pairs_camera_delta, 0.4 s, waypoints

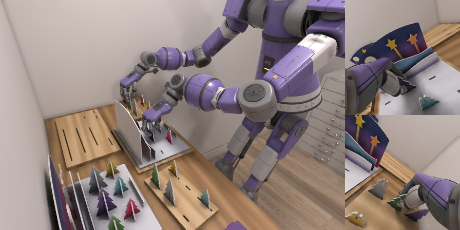R -217 -79 1025, -10 87 48, -84 18 -51, 0, tips 15 38 126, 24 54 126, 6 53 126, -10 40 66. L -84 66 817, -12 86 50, 83 -20 53, 3, tips 13 -38 124, 24 -56 125, 6 -56 125, -10 -44 55. Base. Camera 1337, 3 -86 -52

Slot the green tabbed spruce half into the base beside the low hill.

R: position x=+1 y=-39 z=-25 grip=-1 thumb thumb_x=+1 thumb_y=+15 thumb_z=-6 index index_x=-2 index_y=-6 index_z=-3 middle middle_x=-1 middle_y=-7 middle_z=-5 ring ring_x=+0 ring_y=+0 ring_z=-3 | L: position x=+3 y=-37 z=-25 rotation rx=+0.0 ry=+0.0 rz=+0.0 grip=+10 thumb thumb_x=+1 thumb_y=+5 thumb_z=+0 index index_x=+0 index_y=-5 index_z=+0 middle middle_x=+0 middle_y=-5 middle_z=+0 ring ring_x=+0 ring_y=+2 ring_z=+7 | base forward=+0 left=+0 turn_left=+0.0
